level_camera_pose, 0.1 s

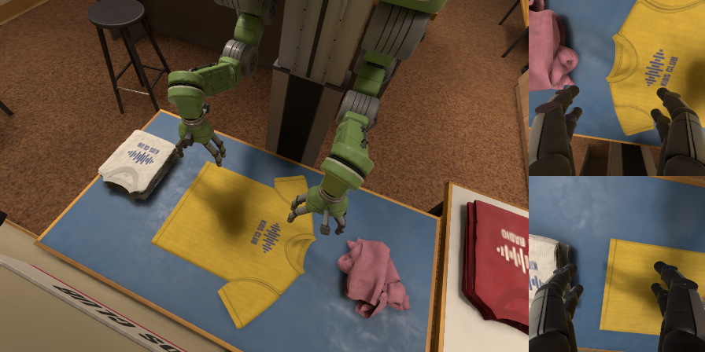R -155 677 498, 0 100 1, 97 0 -24, 111, tips 18 -65 149, 18 62 150, -18 62 150, -18 -62 150. L 178 650 277, 0 100 1, -97 0 24, 112, tips 18 66 149, 18 -63 150, -18 -63 150, -18 63 150. Base. Camera 1615, 5 85 53, 100 -6 0
R461669375500600501597500476111t500500500i500500500m500500500r500500500 L545662319500600501403500524112t500500500i500500500m500500500r500500500 B500500500

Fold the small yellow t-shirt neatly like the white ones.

R459670370501600500599500489117t500499498i500505497m500505497r500495497 L543663316501600500401501511118t500501498i500497497m500497497r500503497
